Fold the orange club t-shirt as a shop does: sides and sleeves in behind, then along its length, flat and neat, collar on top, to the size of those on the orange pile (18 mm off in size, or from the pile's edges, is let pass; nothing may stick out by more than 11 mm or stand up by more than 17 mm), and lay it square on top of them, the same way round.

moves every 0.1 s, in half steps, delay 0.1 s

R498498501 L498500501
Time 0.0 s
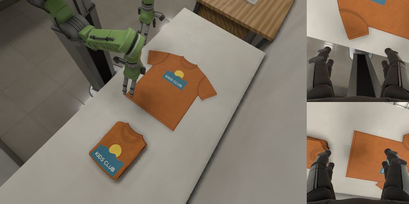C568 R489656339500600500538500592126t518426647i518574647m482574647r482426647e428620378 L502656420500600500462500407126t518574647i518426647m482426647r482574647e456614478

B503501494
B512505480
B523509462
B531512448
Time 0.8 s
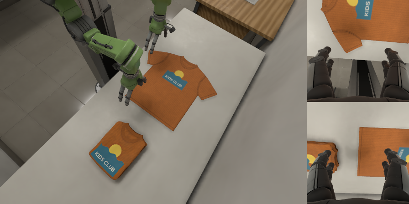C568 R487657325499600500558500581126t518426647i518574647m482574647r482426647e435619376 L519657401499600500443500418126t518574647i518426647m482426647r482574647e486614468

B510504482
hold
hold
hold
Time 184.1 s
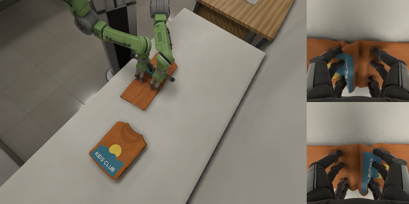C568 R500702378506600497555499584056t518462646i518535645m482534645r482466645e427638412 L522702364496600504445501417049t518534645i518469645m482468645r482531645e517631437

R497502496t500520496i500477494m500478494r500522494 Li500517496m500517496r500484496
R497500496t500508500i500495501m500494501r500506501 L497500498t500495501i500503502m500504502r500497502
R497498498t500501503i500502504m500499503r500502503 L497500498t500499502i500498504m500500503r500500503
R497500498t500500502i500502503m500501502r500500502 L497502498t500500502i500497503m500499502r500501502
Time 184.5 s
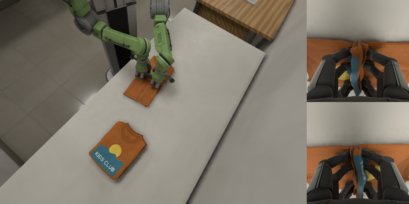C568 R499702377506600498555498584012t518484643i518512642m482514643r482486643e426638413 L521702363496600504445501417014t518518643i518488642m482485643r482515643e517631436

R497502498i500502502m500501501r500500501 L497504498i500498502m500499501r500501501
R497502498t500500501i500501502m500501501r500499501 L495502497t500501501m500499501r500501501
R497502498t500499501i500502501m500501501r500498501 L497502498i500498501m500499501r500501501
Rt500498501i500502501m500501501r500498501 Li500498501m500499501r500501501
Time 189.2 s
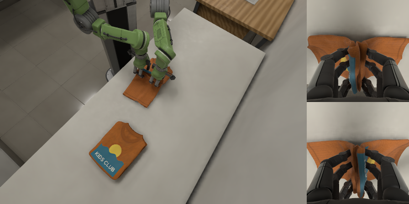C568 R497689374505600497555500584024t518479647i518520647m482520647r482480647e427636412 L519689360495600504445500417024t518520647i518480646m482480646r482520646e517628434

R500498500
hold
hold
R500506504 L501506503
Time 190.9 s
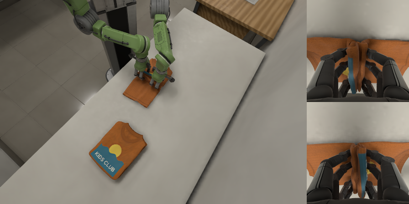C568 R498698375505600496555500584025t518479647i518520647m482520647r482480647e426637413 L520698361495600503445499416025t518520647i518480646m482480646r482520646e517630436

Rt500485500i500516500m500516500r500484500 Lt500515500i500484500m500484500r500516500
Rt500483500i500518500m500518500r500482500 Lt500517500i500482500m500483500r500518500
Rt500483500i500518500m500518500r500482500 Lt500517500i500482500m500482500r500518500
hold
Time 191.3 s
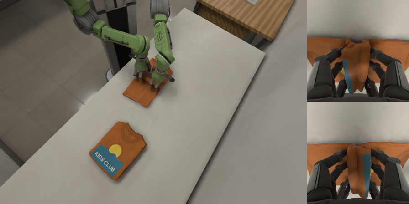C568 R498698375505600496555500584062t518461647i518538647m482538647r482462647e426637413 L520698361495600503445499416062t518539647i518462646m482462647r482538647e517630436

hold
hold
hold
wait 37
R500490500 L499490502
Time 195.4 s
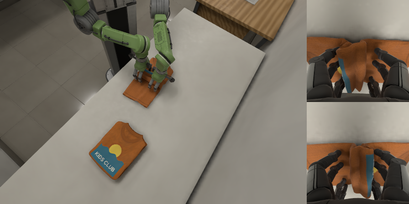C568 R498698375505600496555500584079t518452647i518547647m482547647r482452647e426637413 L520698361495600503445499416079t518548647i518453646m482452647r482548647e517630436

R498482499 L500482504
R497474496 L501472507
R497468494 L503468511
R496462486 L505462516
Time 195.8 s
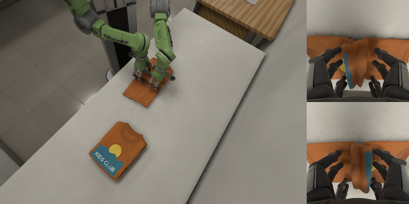C568 R498693374505600497555500584079t518452647i518548647m482548647r482452647e427637413 L521693362495600502445499416079t518548647i518452646m482452647r482548647e517629437

R495460481 L507462524501498498500
R494464474500490500500 L509464530501490498500
R492468468499482502500 L508468534501482498500
R492476466499474502500 L508476539501476498500
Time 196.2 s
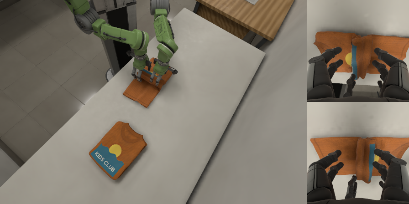C568 R497685369505600497549500587079t518452647i518548647m482548647r482452647e429636411 L522685368495600502451500413079t518548647i518452646m482452647r482548647e517629443

R492484461499472502500 L509482542501472498500
R493490459499470502500 L508490543501470498500
R495496460500470504500 L508496543501470498500
R495502460498470503500 L507504545501470498500
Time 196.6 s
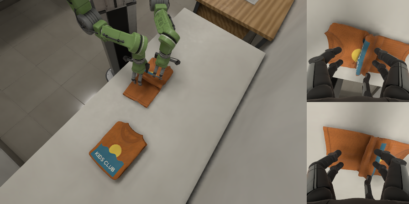C568 R495683360504600498529500596079t518452647i518548647m482548647r482452647e433634408 L524683376496600501471500404079t518548647i518452646m482452647r482548647e516629451

R496508461499470502500 L506510542501470498500
R496514466499470502500 L504514539501470498500
R497518469499470502500 L503518536501470498500
R498522471499470502500 L502524533501470498500
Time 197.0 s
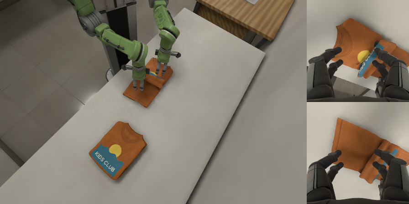C568 R494686353503600499507501600079t518452647i518548647m482548647r482452647e436634405 L526686385497600501493501400079t518548647i518452646m482452647r482548647e515631460

R498526474499470502500 L500528530499470497500
R500530479499470502500 L499532527499470497500
R501532482499470502500 L499532522499470497500
R502532488499470502500 L497532517501470498500
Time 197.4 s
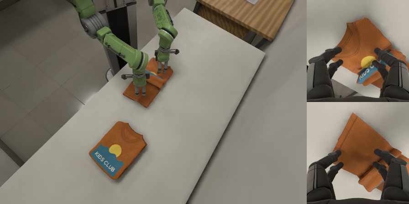C568 R495692347502600500485500599079t518452647i518548647m482548647r482452647e439634402 L526692390499600500516500401079t518548647i518452646m482452647r482548647e514633466

R500532491499470502500 L498532512501470498500
R501526494500470500500 L498528508499470497500
R499524497499472502500 L497524505499472497500
R500516500497478501500 L498516503498478499500
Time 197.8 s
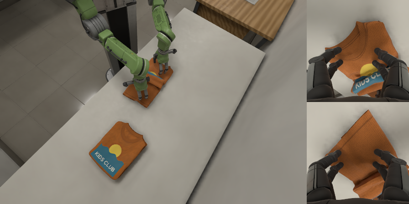C568 R495699346500600500464500593079t518452647i518548647m482548647r482452647e440634400 L526698392500600500537500407079t518548647i518452646m482452647r482548647e514634468

R499510502498486499500 L499510502500486500500
R499504502500494500500 L499504502500494500500
R499502502500498500500
hold
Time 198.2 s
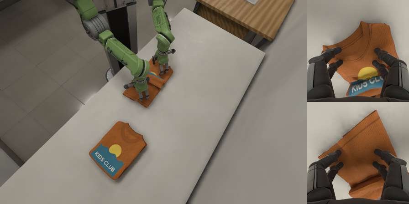C568 R495700346500600500457500590079t518452647i518548647m482548647r482452647e440635400 L526700392500600500543500410079t518548647i518452646m482452647r482548647e514634468

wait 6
L497500501
R499500502 L497502501
R499502502 L499504502
R499504502 L499504502
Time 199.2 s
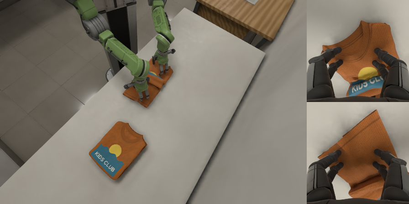C568 R495701346500600500457500590079t518452647i518548647m482548647r482452647e440635400 L525700392500600500543500409079t518548647i518452646m482452647r482548647e514635468

R499504502 L499504502
R499504502 L499504502
R499504502 L499504502
R499504502 L499504502
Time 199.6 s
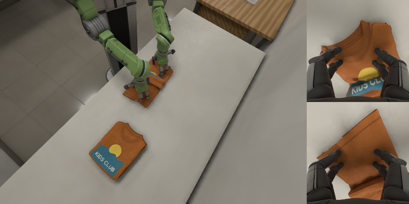C568 R495701346500600500457500590079t518452647i518548647m482548647r482452647e440635400 L525701392500600500543500409079t518548647i518452646m482452647r482548647e514635468

R497504501 L499506502r500501500
R498504499 L500506504
R497504498 L503504506
R494502494 L506504510
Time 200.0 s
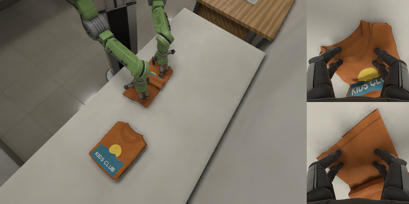C568 R495702346500600500457500590080t518452647i518548647m482548647r482452647e440635400 L525702392500600499543499410080t518548647i518452646m482452646r482548646e514635468

R491504491t501500500 L507504513
R491504488 L507504516
R491502488 L509504517
R490502490r500499500 L509504517
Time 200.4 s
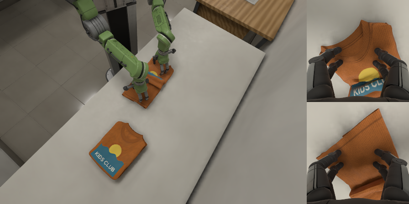C568 R494702344500600500458500591080t519452647i518549647m482548647r482452647e441635399 L527702394500600499542499409080t518548647i518452646m482452646r482549646e513634470

R489502487t500499500 L509504517
R489502487 L508504518t500500499
R489502487m500500499 L508504518r500498501
R491504488i500499500 L508504518
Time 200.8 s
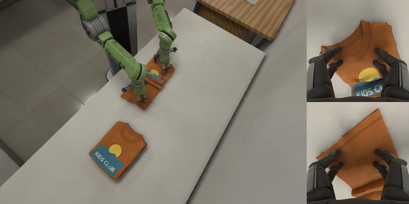C568 R492702341501600500458500591081t519452647i518549647m482548647r482452647e441634398 L529702397500600499542499409080t518548646i518452646m482452646r482549646e512634473

R491502488t499500500 L508504518m500499500
R491502488r500499499 L509504517
R489502487 L509506517t500500501
R489502487i500498500m500500501 L511506517r500497501
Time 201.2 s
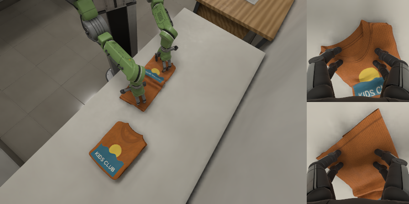C568 R490702339501600500458500591081t518452647i518549646m482548646r482452646e441634397 L531702400500600499542499409080t518548646i518452646m482452646r482549647e511633475

R491504488 L510504519
R491504488 L510506519
R489502487r500500501 L508506518m500499501r500497500
R489502487t501500500m500499501 L508506518t500499500
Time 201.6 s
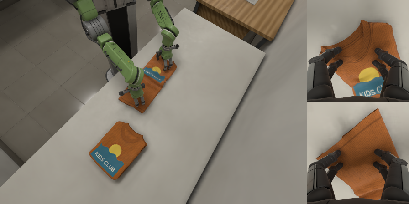C568 R489702336500600500458500591080t518452647i518548646m482549647r482452646e441634396 L533702403500600499542499409080t518548647i518452646m482452646r482549647e510633477

R491504488 L508504518
R491504488i500499501 L509504517m500499500
R490502490m500498500 L507506516
R491504491 L507504513
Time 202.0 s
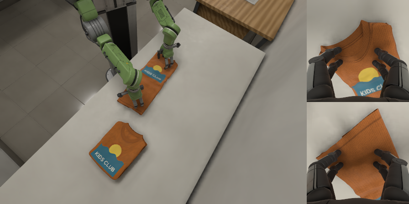C568 R487702334501600500457500591080t519452647i518548647m482549647r482452647e441634395 L535701405500600499542499409079t518548647i518452646m482452647r482548647e508632478

R494504494 L503504511
L502504508
hold
Ri500498500
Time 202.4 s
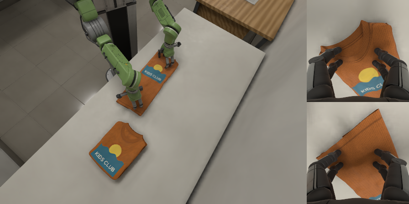C568 R486702333500600500458500591080t519452647i518548647m482548647r482452647e441634395 L536701407500600499542499409079t518548647i518452646m482452647r482548647e508632479

hold
Rm500499499 Lm500500499
R498502499t499500499 Lt500500499
R498498499 L499500502r500499500
R497494501 L499496502t500501500
R498488503t500500501 L498490499
R499482506m500501501 L497484496
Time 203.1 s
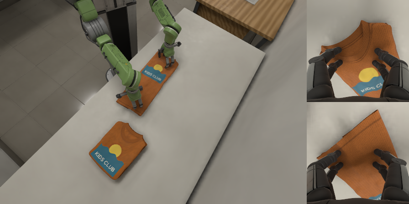C568 R486701333500600500457500590079t518452646i518547647m482547646r482452647e441634395 L536701407500600500543500409080t518548646i518452646m482452646r482547647e508632479

R500478512500508500500i500501500 L499478490500506500500
R500476516500514500500 L496476486500514500500r500501500
R500484512500510500500 L497482489m500500501
L500492496500504500500
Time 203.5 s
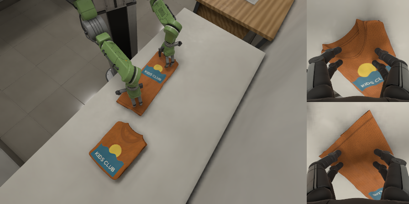C568 R486696335500600500463500593079t518452647i518547647m482548647r482452647e440634397 L535696404500600500537500407080t518549646i518452646m482451646r482547647e509632477

R499498502
L499500502
R498498503500502500500t500502500i500498500m500498500r500502500 L497498501500502500500t500498500i500503500m500502500r500498500
R500488516499514497500t500507500i500493500m500493500r500508500 L495488488499512502500t500492500i500508500m500507500r500492500
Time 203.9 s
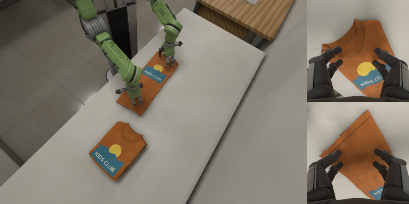C568 R486696335500600500464500593079t518452647i518547647m482548647r482452647e440634397 L535696404500600500536500407080t518548646i518453646m482452647r482548647e509632477

R503474531499524497500t500511500i500488500m500489500r500512500 L492476473499524502500t500488500i500512500m500511500r500488500
R504470541501530498500t500510500i500488500m500488500r500512500 L492470461499532502500t500490500i500512500m500512500r500488500
R507474545501532498500i500499500m500494500r500506500 L490474456501532503500i500505500m500510500r500495500
R508480548501532498500t500507499i500490499m500490499r500510499 L491480451501532503500t500496500i500505500m500505500r500495500
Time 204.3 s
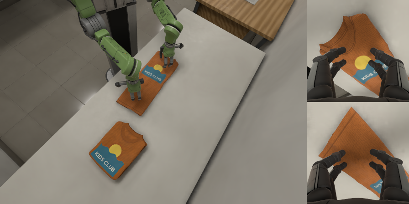C568 R487691343502600499484501599056t518464647i518536647m482536647r482464647e437634402 L534691397498600500517500401055t518536647i518465646m482464647r482536647e512632470

R508484548501532498500t500501500i500498500m500498500r500502500 L489484450501532503500t500498500m500503500
R508488551501532498500t500504499i500494499m500494499r500506499 L486486451499532502500t500489498i500516497m500515497r500483497
R508490551501532498500t500501500i500499500m500499500r500500501 L485486448499532502500t500499500i500501500m500502500r500498500
R510492551501530498500m500500501 L484492450499530502500t500500501
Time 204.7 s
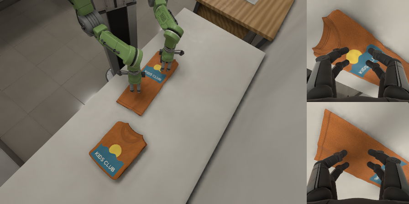C568 R489688353503600499507501600047t518468646i518531646m482531646r482469646e433635407 L531688386497600501493501400039t518529646i518474645m482474646r482526645e515632460

R510494551502530497500i500501500m500501500r500499500 L484494450499530502500t500503501m500494501
R512498548502532497500 L483498452499532502500
R513500546499532497500 L482500454501532503500
R514504545499532497500 L484504459501532503500r500501500
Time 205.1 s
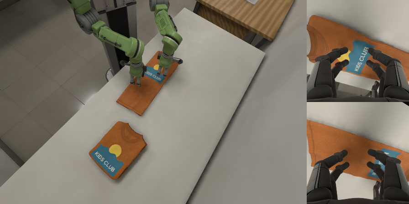C568 R492687363504600498530501595048t518468646i518532646m482532646r482469646e429635411 L528688375496600503470501405048t518532647i518468646m482468647r482531647e517631449

R513508542501530498500 L483506461499530502500
R515510536501530498500 L483508465498530503500
R512512532501530498500 L483512470498530503500
R512514527501522498500 L485514473499522502500
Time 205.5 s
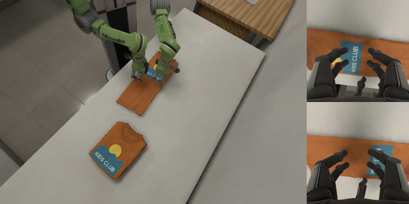C568 R495690370505600496551501586048t518468646i518532646m482532646r482469646e427636413 L524690367495600504449500414048t518532647i518468646m482468647r482532647e518630441

R511518525501512498500 L488516477500512500500
R511520522 L487520482
R510522519 L489522487
R508522514 L491522491
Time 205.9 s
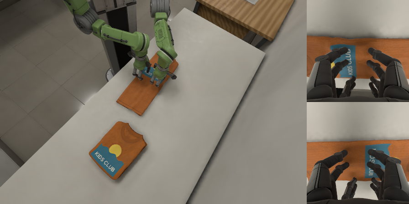C568 R498694375505600496555500583048t518468646i518532646m482532646r482469646e426637413 L522694363495600504444501417048t518532647i518468646m482468647r482532647e518630437

R506520510 L494520494497500501500
R503518506 L495518497
R501516503 L496516500
R499512502 L499512502
